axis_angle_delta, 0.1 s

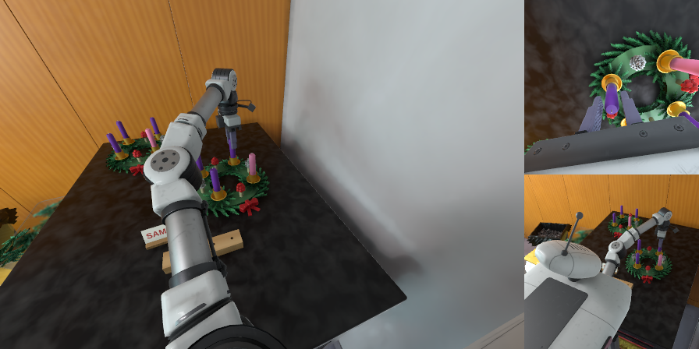R 889 -112 132, 0 0 -100, -99 -17 0, 32. Base. Head -18 38. Camera 252 -27 471, 75 -25 -62, -31 -95 0

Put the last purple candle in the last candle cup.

position: 0.0 0.0 1.3
